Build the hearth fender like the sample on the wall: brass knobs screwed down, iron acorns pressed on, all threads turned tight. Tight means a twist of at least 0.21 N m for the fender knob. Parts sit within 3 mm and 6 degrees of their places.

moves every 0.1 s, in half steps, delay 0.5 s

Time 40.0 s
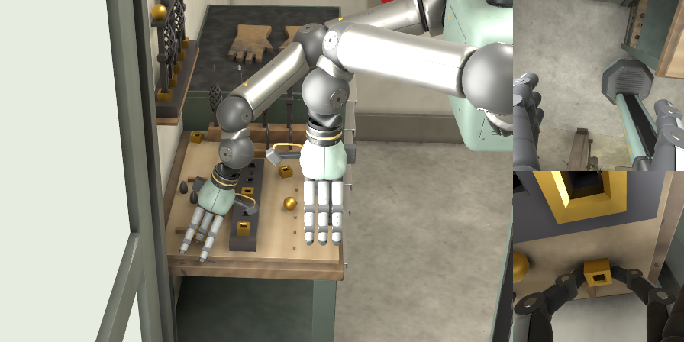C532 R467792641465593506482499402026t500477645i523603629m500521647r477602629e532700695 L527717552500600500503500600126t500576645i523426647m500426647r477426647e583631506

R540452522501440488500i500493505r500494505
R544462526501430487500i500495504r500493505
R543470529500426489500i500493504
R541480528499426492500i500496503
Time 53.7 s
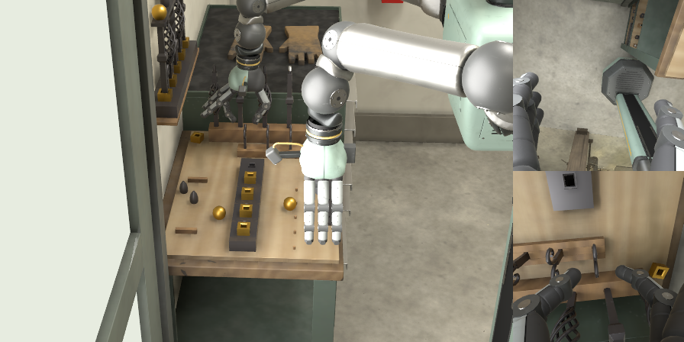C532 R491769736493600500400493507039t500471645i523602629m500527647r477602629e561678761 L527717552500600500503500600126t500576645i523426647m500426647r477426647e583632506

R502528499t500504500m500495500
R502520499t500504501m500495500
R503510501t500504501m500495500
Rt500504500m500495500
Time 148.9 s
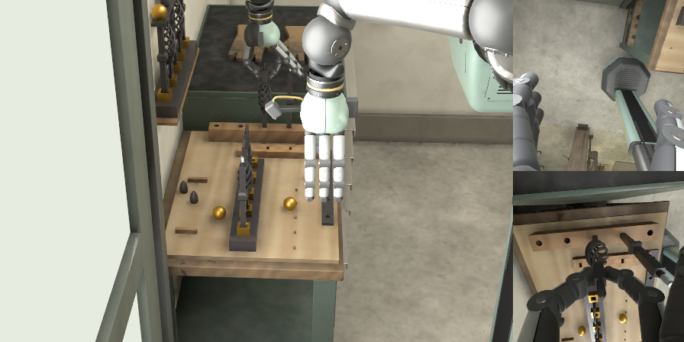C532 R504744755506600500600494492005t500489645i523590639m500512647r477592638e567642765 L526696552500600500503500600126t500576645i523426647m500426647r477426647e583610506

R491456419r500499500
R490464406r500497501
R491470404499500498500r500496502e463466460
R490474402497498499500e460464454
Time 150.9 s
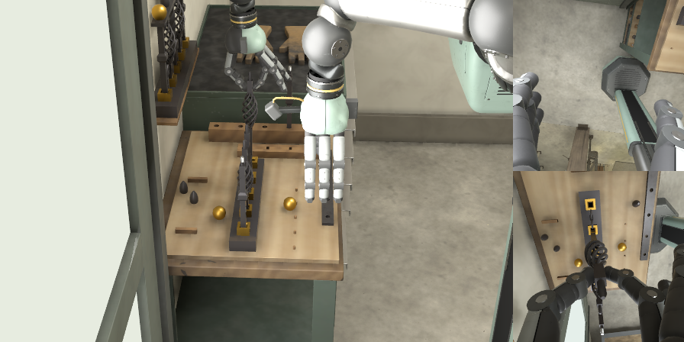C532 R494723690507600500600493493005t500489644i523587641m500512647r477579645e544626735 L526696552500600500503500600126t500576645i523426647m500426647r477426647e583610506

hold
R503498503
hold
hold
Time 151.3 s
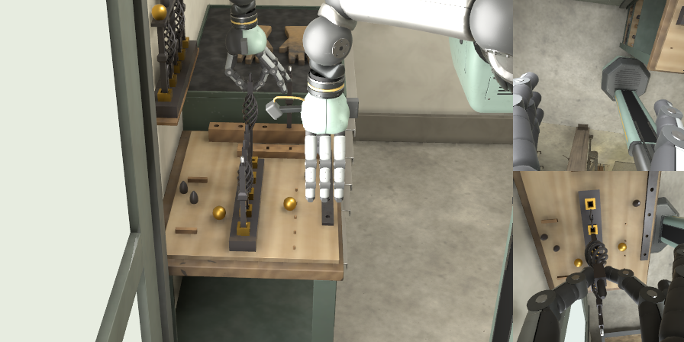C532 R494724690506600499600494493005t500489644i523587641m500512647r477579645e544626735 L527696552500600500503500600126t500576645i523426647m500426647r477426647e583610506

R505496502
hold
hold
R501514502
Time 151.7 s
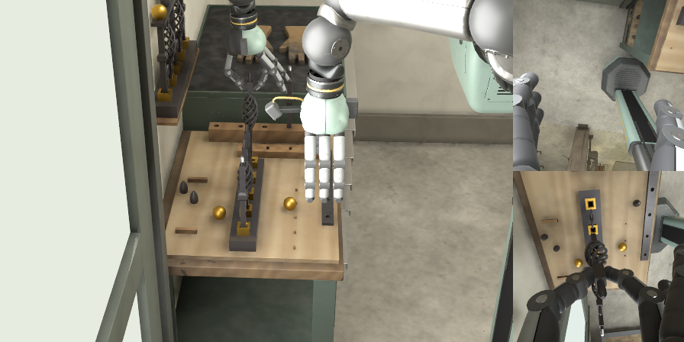C532 R494724690506600499600493493005t500489644i523587641m500512647r477579645e544626735 L527696552500600500503500600126t500576645i523426647m500426647r477426647e583610506

R502530504500502500500
R502544504
R501546502
R503536501
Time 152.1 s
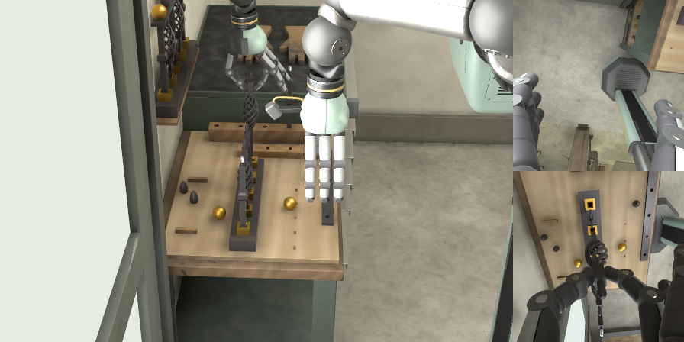C532 R494724690506600499600493493005t500489644i523587641m500512647r477579645e544626735 L527696552500600500503500600126t500576645i523426647m500426647r477426647e583610506

R503526501
R503520501
R504516500
R503508501
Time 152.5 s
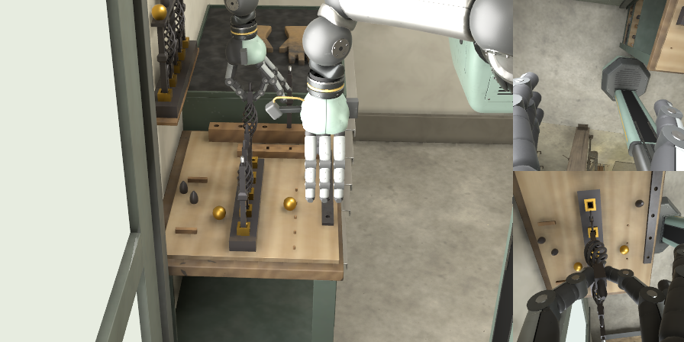C532 R494732691507600499599493492005t500489644i523587641m500512647r477579645e543630735 L527696552500600500503500600126t500576645i523426647m500426647r477426647e583610506

hold
R503498501
hold
R503498501t500524487m500462475r500499500
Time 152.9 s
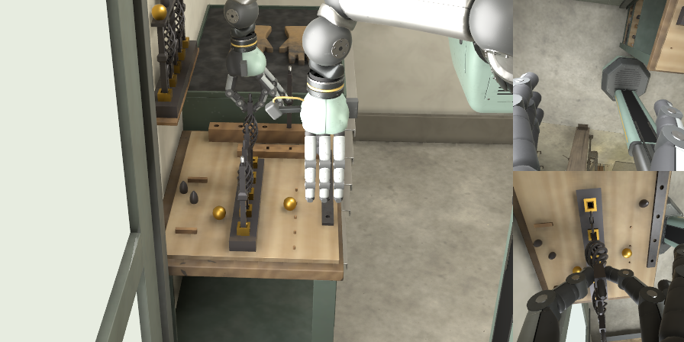C532 R494738691507600500599493492005t500489644i523587641m500512647r477579645e541634735 L527696552500600500503500600126t500576645i523426647m500426647r477426647e583610506

R501504502
R501514502
R501526502
R501530502
R503530501500502500500e492516491
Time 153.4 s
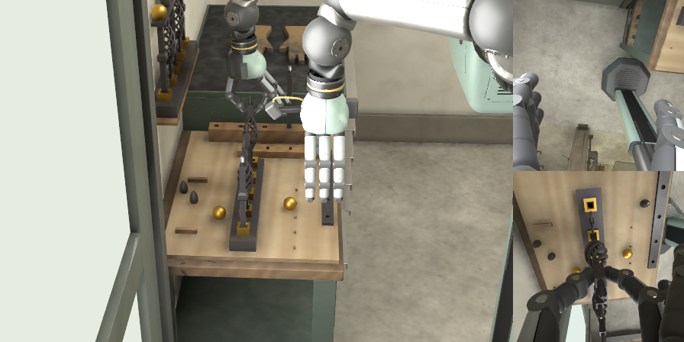C532 R494739691507600500599493492005t500489644i523587641m500512647r477579645e541635735 L527696552500600500503500600126t500576645i523426647m500426647r477426647e583610506

R503526501e492516491
R503516501e494508492
hold
hold
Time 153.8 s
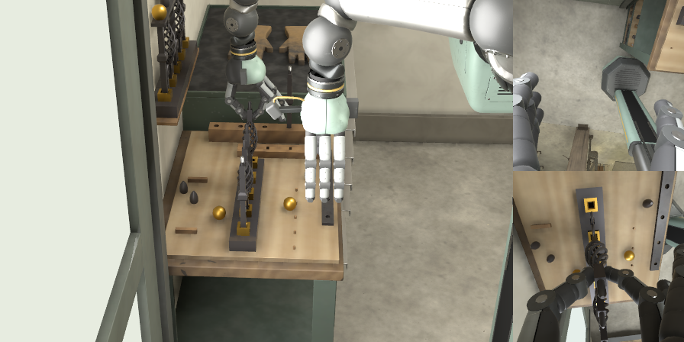C532 R494743691507600500599493492005t500489644i523587641m500512647r477578645e540637734 L527696552500600500503500600126t500576645i523426647m500426647r477426647e583610506

hold
Rt500518491m500470483
Rt500506498m500489496
R503498501t500499500m500500501
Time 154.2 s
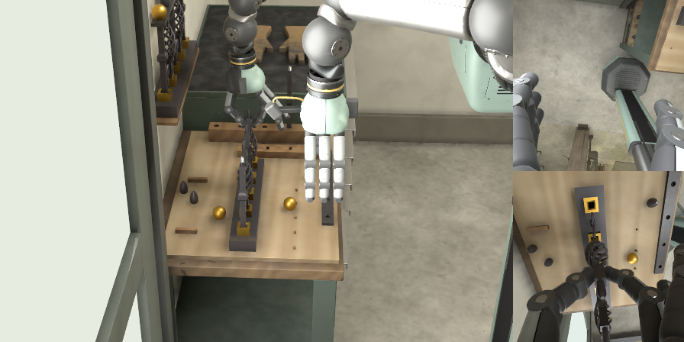C532 R494748691507600500599493491005t500489644i523587641m500512646r477578645e539639733 L527696552500600500503500600126t500576645i523426647m500426647r477426647e583610506

Rm500501500
hold
R503498501t500499500m500500499
R503488501t500497499m500502499
R503476503t500492499i500505497m500506499r500508496
R503470503t500489500i500508494m500509500r500516491
R504470500i500511492m500508500r500516490
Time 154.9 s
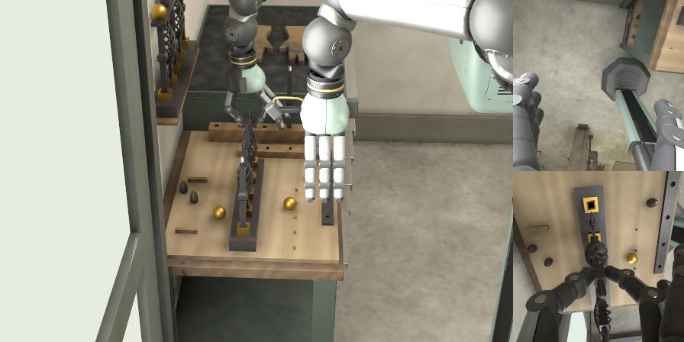C532 R494748691507600500599493491010t500487645i523587641m500514647r477578645e539639733 L527696552500600500503500600126t500576645i523426647m500426647r477426647e583610506

R503472501i500510492r500515490
R503472503i500507494r500511492
R505472507i500504496
R507474510t500499500i500504496
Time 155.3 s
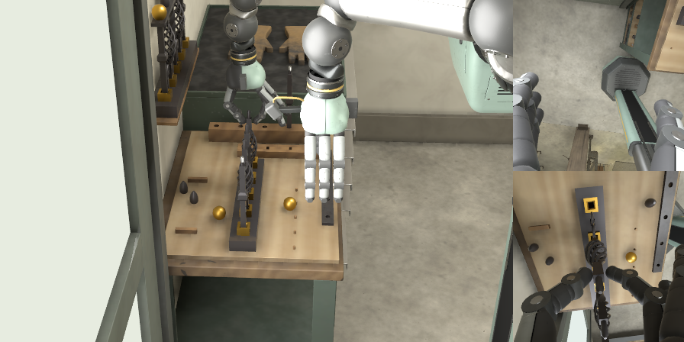C532 R494745691507600499599493491017t500482644i523590640m500517646r477582643e540638734 L527696552500600500503500600126t500576645i523426647m500426647r477426647e583610506

R508480518i500504496r500502498
R513488525
R515494530r500501499
R514496533
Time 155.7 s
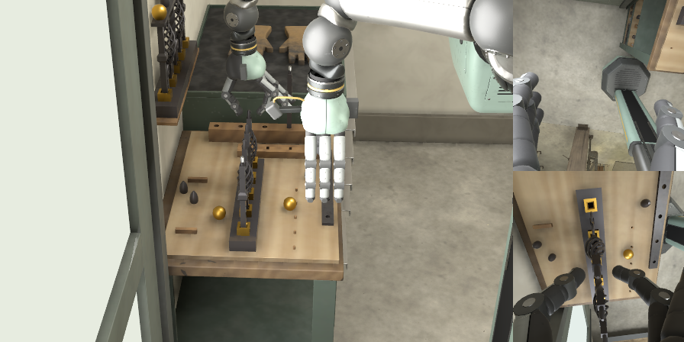C532 R494738691507600500599493491031t500475645i523599633m500524647r477601631e541634735 L527696552500600500503500600126t500576645i523426647m500426647r477426647e583610506

R514496533
R516496532
R520498541i500504496
R525498552
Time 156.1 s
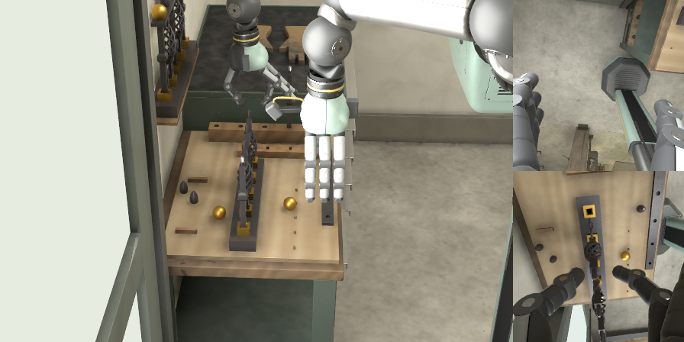C532 R496735695507600499599493491032t500475645i523599633m500524647r477602629e543632738 L527696552500600500503500600126t500576645i523426647m500426647r477426647e583610506

R533498571e540496546
R539498585e549498553
R545500594i500504496e558504558
R543502595e562508556
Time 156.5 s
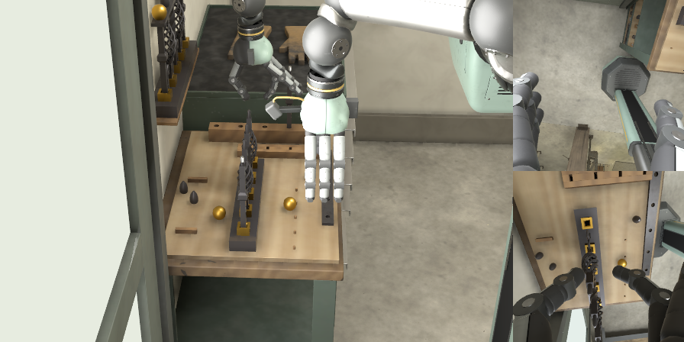C532 R499735704507600500599493491032t500475645i523598633m500524647r477603629e549632745 L527696552500600500503500600126t500576645i523426647m500426647r477426647e583610506

R543502595501498502500e561510550
R543500595e565512548
R542500591i500504496e561514541
R540500587e560518537
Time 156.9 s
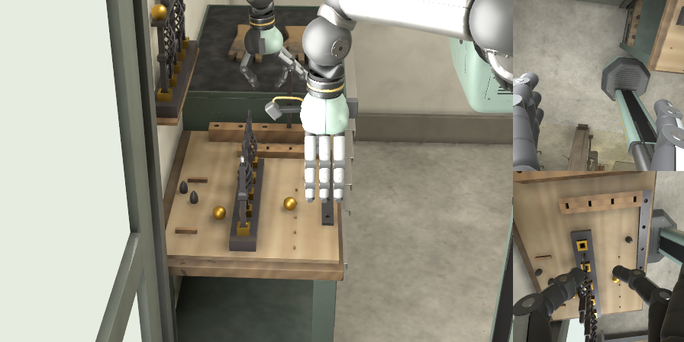C532 R507735721507600499599493491032t500475645i523598633m500524647r477603629e560632757 L527696552500600500503500600126t500576645i523426647m500426647r477426647e583610506

R535500574e546512526
R525500552
R514498527i500504496
hold
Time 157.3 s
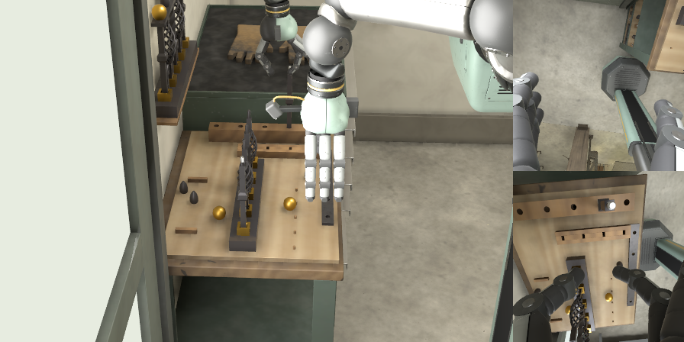C532 R516735741506600499600494492032t500475645i523598633m500524647r477603629e575635768 L527696552500600500503500600126t500576645i523426647m500426647r477426647e583610506

hold
hold
Ri500504496
hold
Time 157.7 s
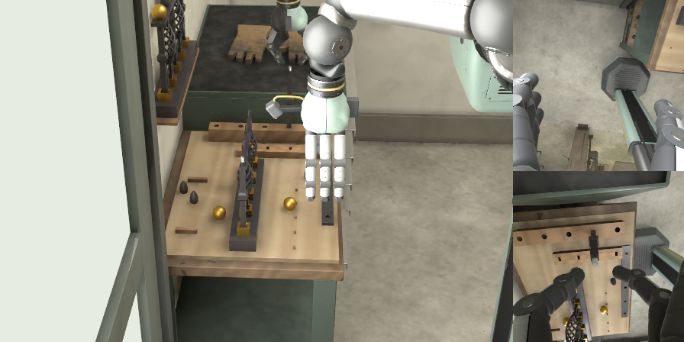C532 R522736753506600500600494492032t500475645i523598633m500524647r477603629e583637772 L527696552500600500503500600126t500576645i523426647m500426647r477426647e583610506

hold
hold
R501498497i500504497
hold
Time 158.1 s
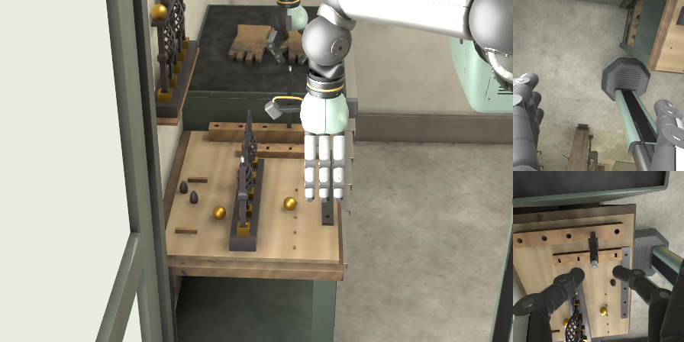C532 R522736754506600500599494492032t500475645i523597634m500524647r477603629e583637773 L526696552500600500503500600126t500576645i523426647m500426647r477426647e582610506

hold
Ri500504496
R502506499t500503500m500497500
R502520499498500501500t500505500m500495500
R500532500
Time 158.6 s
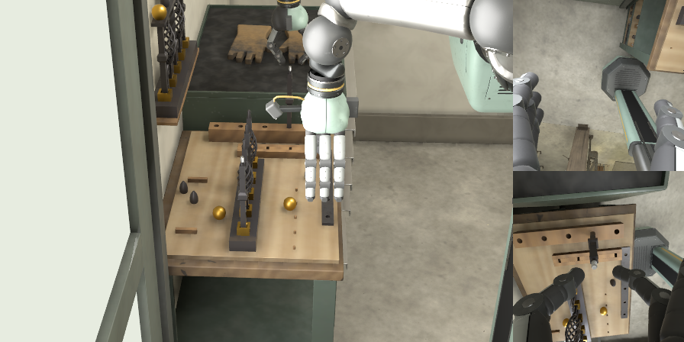C532 R522736754506600500599494492032t500475645i523597634m500524647r477603629e583637773 L527696552500600500503500600126t500576645i523426647m500426647r477426647e582610506

R498540501t500505500m500495500e486520497
R498540501t500505500m500495500e489526500
R500534500t500505500m500495500e488524499
R502522499t500505500m500495500e493514499
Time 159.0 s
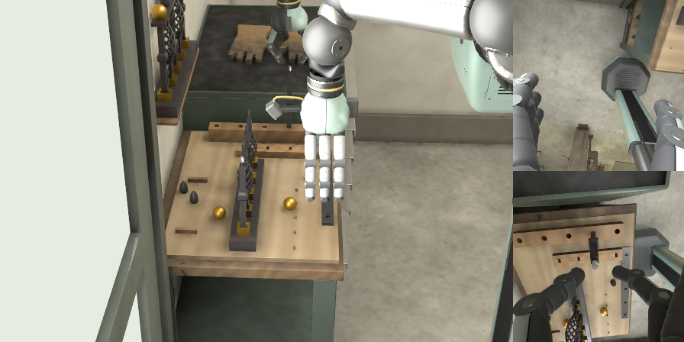C532 R521737753506600500600494492029t500476645i523599632m500523647r477603629e583637773 L527696552500600500503500600126t500576645i523426647m500426647r477426647e582610506

R504514498t500505500m500495500
R504506498t500505500m500495500
Rt500505500m500495500
Rt500508497i500503498m500486494r500498502
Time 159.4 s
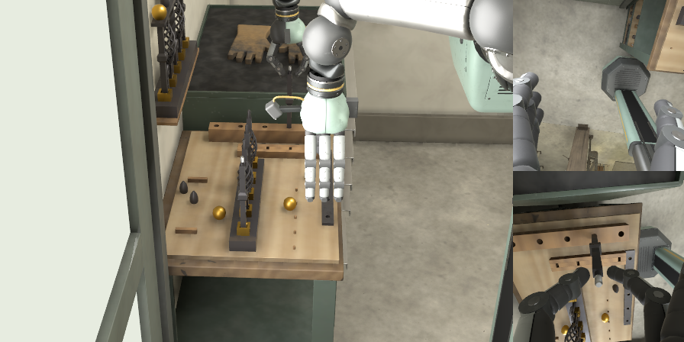C532 R521746754506600499599494492016t500482645i523599633m500516647r477603629e580643772 L526696552500600500503500600126t500576645i523426647m500426647r477426647e582610506

Rt500517491i500499500m500473484r500494505
Rt500524486i500496503m500463475
Ri500494505m500465477r500494505
R502484499t500524487i500494505m500464477r500494505
